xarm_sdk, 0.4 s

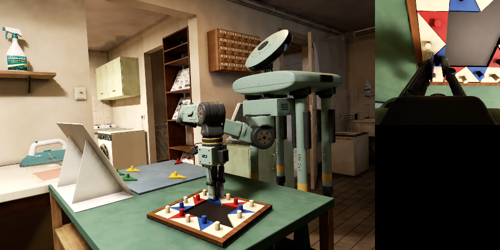R 694 195 34, 0 0 -100, 97 23 0, 17. Base. Camera 1194 773 294, -58 -81 -6, -81 58 -5
arm.set_servo_cartesian([693.6, 194.9, 33.9, -180.0, 0.2, 103.3])
arm.set_gripper_position(119)
base.move(0.0, 0.0, 0.0)

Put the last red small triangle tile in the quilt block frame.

arm.set_servo_cartesian([693.6, 194.9, 39.0, -180.0, 0.2, 103.3])
arm.set_gripper_position(168)
base.move(0.2, -0.2, 0.0)
